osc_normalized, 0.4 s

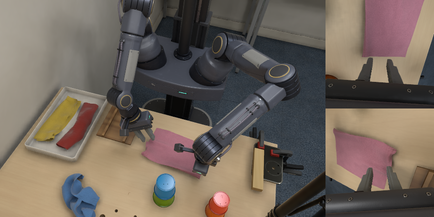R 459 -3 73, -5 44 -90, 21 -87 -44, 30. L 495 219 71, -32 1 -95, -95 2 32, 30. Base. Camera 1049 193 988, -63 -16 -76, -31 95 6

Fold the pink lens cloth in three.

[-0.115, 0.010, 0.062, -0.107, -0.092, 0.364, 0.46, -0.148, 0.011, 0.024, 0.000, -0.105, -0.026, 0.45, 0.000, 0.000, 0.000]
